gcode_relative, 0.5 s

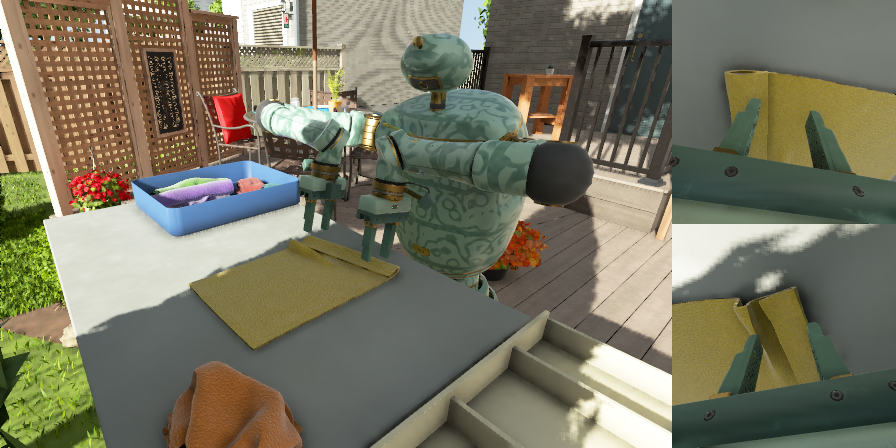R 471 -81 860, 20 0 -98, -97 -12 -20, 47. L 459 112 861, 20 1 -98, 98 6 20, 47. Base. Camera 975 620 1232, -58 -72 -39, -78 62 1

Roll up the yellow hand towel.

T1 G91 G1 X-4.3 Y-3.2 Z-18.4 A-0.3 B5.3 C10.1 S40.7
T2 G91 G1 X-38.5 Y-6.8 Z-19.9 A-0.2 B4.7 C9.5 S42.2
